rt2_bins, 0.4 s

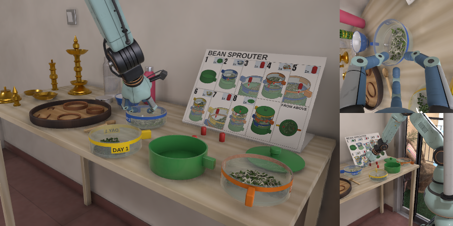R 619 -28 92, 68 15 -72, -70 -17 -69, 37, tips 0 -26 146, 23 14 147, -23 13 147. Base. Camera -176 -416 341, 90 33 -30, 35 -94 2

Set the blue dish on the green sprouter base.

0 129 134 127 129 130 122 189 128 128 128 128 128 128 128 128 128 128 128 128
